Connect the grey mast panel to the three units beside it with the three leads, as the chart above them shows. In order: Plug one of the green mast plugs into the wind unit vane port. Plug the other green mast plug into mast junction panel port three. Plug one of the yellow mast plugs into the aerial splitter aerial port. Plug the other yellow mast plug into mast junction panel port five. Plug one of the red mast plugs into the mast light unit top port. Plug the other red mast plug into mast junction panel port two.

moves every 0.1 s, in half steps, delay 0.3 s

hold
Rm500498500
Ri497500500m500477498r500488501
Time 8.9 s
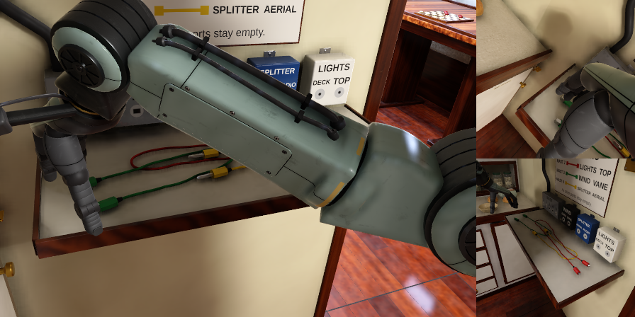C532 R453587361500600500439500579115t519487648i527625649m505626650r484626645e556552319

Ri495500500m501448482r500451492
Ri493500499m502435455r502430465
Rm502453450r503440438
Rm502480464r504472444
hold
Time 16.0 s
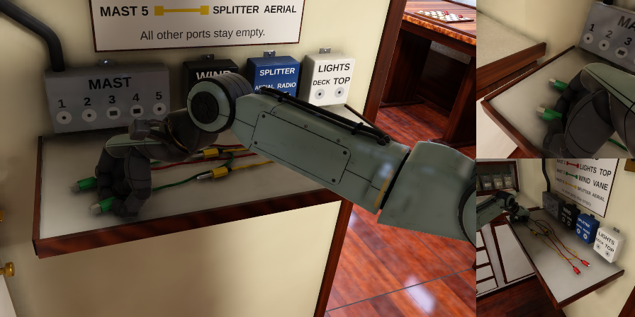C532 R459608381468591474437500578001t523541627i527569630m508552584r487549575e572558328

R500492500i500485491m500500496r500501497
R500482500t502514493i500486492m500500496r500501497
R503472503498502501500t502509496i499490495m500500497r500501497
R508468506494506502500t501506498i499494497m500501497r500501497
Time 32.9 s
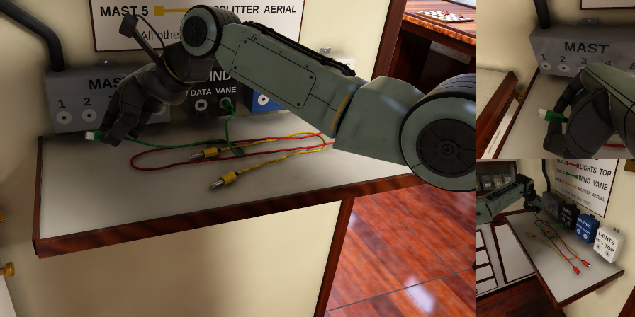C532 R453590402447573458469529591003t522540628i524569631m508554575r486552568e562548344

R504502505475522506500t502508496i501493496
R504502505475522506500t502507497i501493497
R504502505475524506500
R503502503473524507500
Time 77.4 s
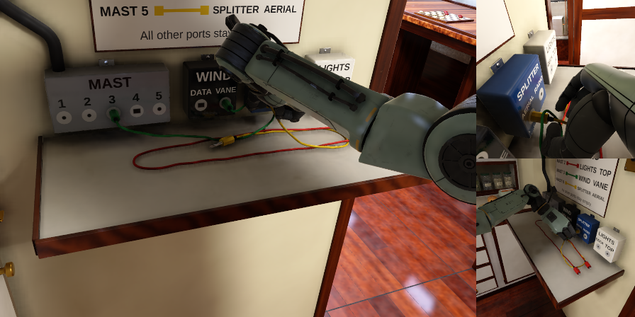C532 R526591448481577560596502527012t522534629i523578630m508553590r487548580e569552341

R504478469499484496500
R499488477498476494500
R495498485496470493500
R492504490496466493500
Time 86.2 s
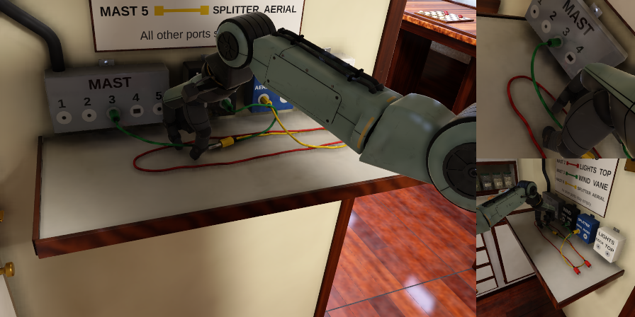C532 R487600421503600502432500573027t520526646i521591650m508552583r487548575e570553341

R554478511491510503500
R554482511491510503500
R549488515491508503500t502500500
R542494518492506501500
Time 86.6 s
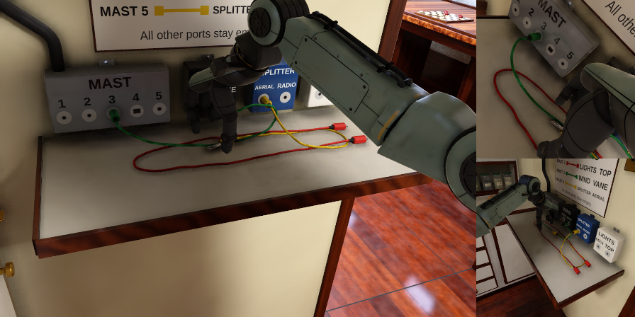C532 R498594422499600495437503577046t518512648i520601649m508553590r487548580e576555341

R531502517494506500500t501500500
R517504513
R508502506
hold
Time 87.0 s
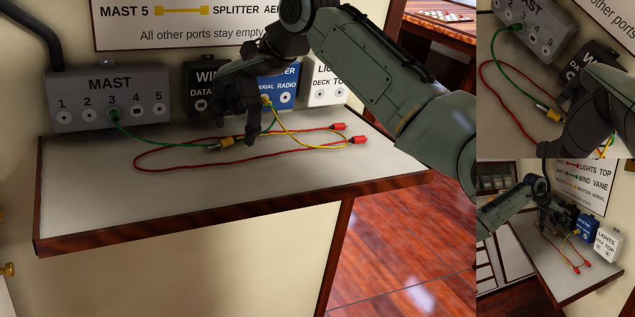C532 R508593426497599490441506581047t520511648i520601649m508553590r487548580e579556342

R500500500
hold
hold
R496510506498504501500
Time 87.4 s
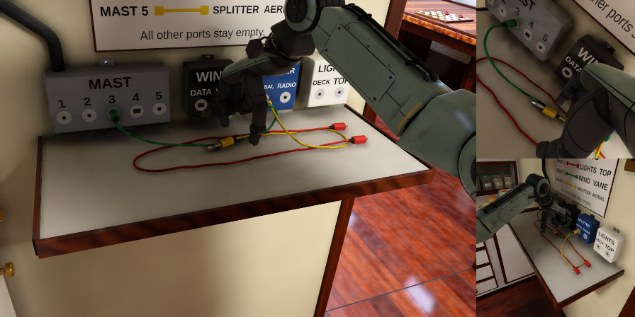C532 R509593426497599489441507581047t520511648i520601649m508553590r487548580e580556342

R493520511499508503500
R491524511499510503500
R493528511499508503500
R496526506500504500500
R499522498500502500500
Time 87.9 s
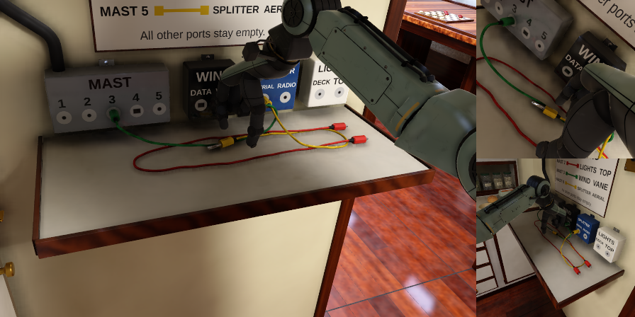C532 R508596428496599488445507583047t520511648i520601649m508553590r487548580e579555343

R504518488
R508514480m499501501
R513514475
R513506475
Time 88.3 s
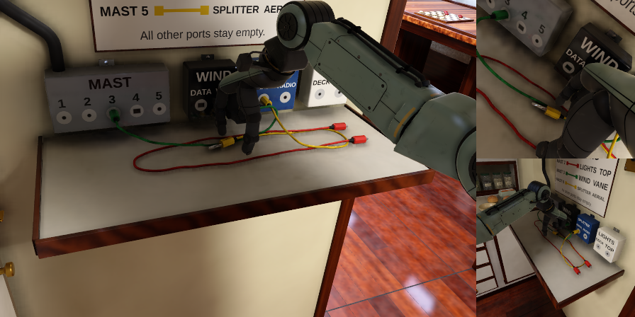C532 R507599428494599489447506585046t520511648i520601649m508552590r487548580e580556342

R509500478
R507500483
R503500490m501500499
hold
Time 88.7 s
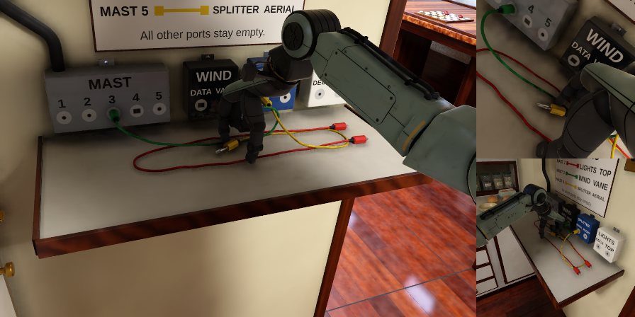C532 R510601423495599489447507585047t520511648i520601649m507553590r487548580e582558338

hold
hold
hold
hold
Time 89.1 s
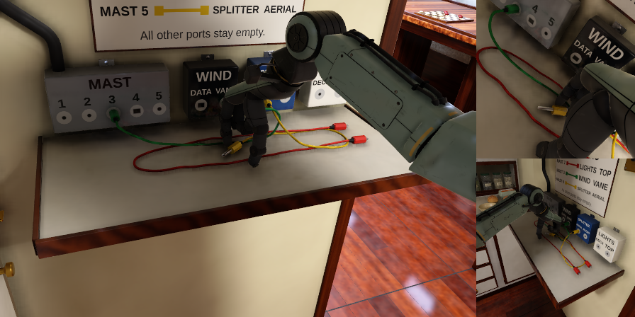C532 R510601422495599488447507585047t520511648i520601649m508553589r487548580e583558337

hold
Ri500499499
R501496502t500502496i500496494
R499490503t501506489i501493488
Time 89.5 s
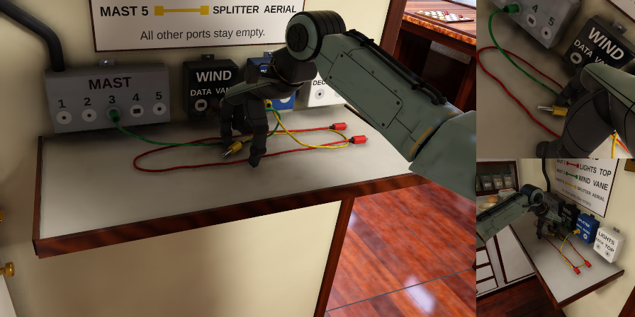C532 R510601422495599488447507585047t520511648i520601649m508553589r487548580e583558337

R499480504t502510483i502491484
R500474506499498503500t502510485i502491488
R503480509496492508500t502509491i502491494
R506490513495486510500t500510496i501490498
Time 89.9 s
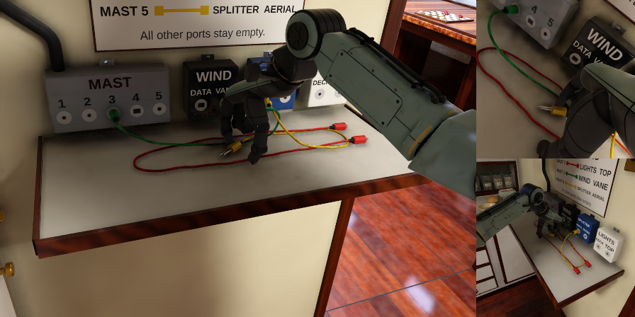C532 R510599422495599488447507585035t521519638i521593637m508553589r487548580e582558338

R512504517492480515500t500509499i501495500
R515514520489476518500t500506500i501495500
R515518520490476520500t500501500i500496500
R513514521492478520500
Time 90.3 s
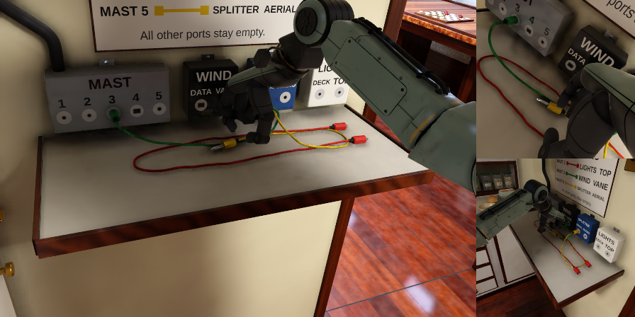C532 R510596424490598485440506580020t522529629i523582630m508553589r487548580e584557341

R511510515494484515500t500501500
R508508510497492510500t500499500i500499500
Rt501502499i501496499m500500499r500500499
R501502502498500501500t500501500i500501500m500500501r499500500
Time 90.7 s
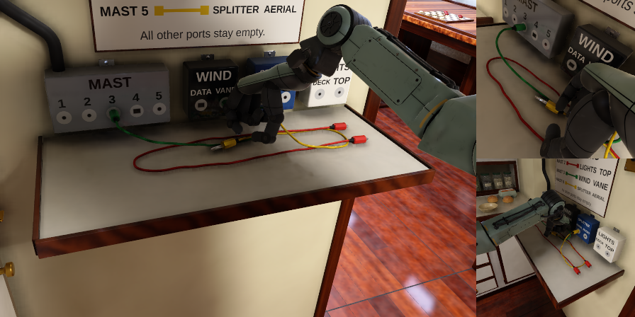C532 R513599428480595476427502568014t522532629i523578631m508553589r487548580e586555348

Rt500501500i500499500m500500501r499500500
Rt500501500i500502500r500500501
Rt500499500i500503500
R497502499501506496500t500495500i499507500
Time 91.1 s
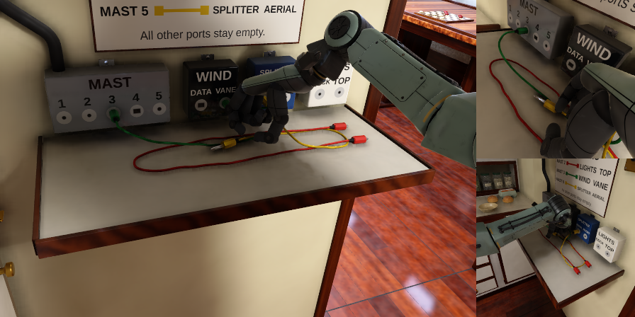C532 R514600429477594474425500566012t522534628i524577630m508552589r486548579e587555349

R493502498504512492500t500491502i499509500m499500501
R488500496507518489500t499490502i498510500
R485498494510522486500t499493500
R484498495511524484500m500501501
